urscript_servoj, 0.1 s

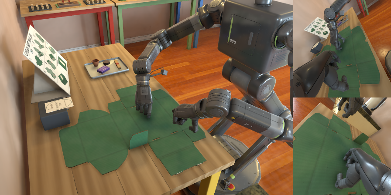R joints 55 33 -66 87 75 -55 -27, 496 -73 779, 0 0 -100, 36 93 0, 30, tips 16 16 107, 16 78 108, 6 44 75, -10 40 66, -21 39 60. L joints 36 40 -33 107 74 -74 -31, 441 138 853, 4 -8 -100, -33 94 -9, 29, tips 16 -16 107, 16 -77 108, 6 -43 74, -10 -40 66, -21 -39 60. Torso joints 276. Base. Camera 855 657 1463, -35 -73 -59, -90 44 -1
servoj([0.9650, 0.5804, -1.1498, 1.5201, 1.3071, -0.9646, -0.4692]) # right
rq_move(175) # right
set_thumb([0.016, 0.016, 0.107]) # right
set_index([0.016, 0.078, 0.108]) # right
set_middle([0.006, 0.044, 0.075]) # right
set_ring([-0.010, 0.040, 0.066]) # right
set_little([-0.021, 0.039, 0.060]) # right
servoj([0.6198, 0.6900, -0.5692, 1.8691, 1.2861, -1.2875, -0.5477]) # left
rq_move(177) # left
set_thumb([0.016, -0.016, 0.107]) # left
set_index([0.016, -0.077, 0.108]) # left
set_middle([0.006, -0.043, 0.074]) # left
set_ring([-0.010, -0.040, 0.066]) # left
set_little([-0.021, -0.039, 0.060]) # left
set_torso([0.276])
set_base([0.000, 0.000, 0.0000])

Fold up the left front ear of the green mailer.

servoj([0.9551, 0.5778, -1.1538, 1.5061, 1.3092, -0.9569, -0.4845]) # right
rq_move(172) # right
set_thumb([0.015, 0.016, 0.107]) # right
set_index([0.015, 0.078, 0.109]) # right
set_middle([0.006, 0.043, 0.074]) # right
set_little([-0.021, 0.038, 0.060]) # right
servoj([0.4759, 0.7656, -0.5462, 1.9399, 1.2818, -1.2085, -0.5839]) # left
set_index([0.017, -0.078, 0.107]) # left
set_ring([-0.010, -0.040, 0.067]) # left
set_base([0.000, 0.000, 0.0004])
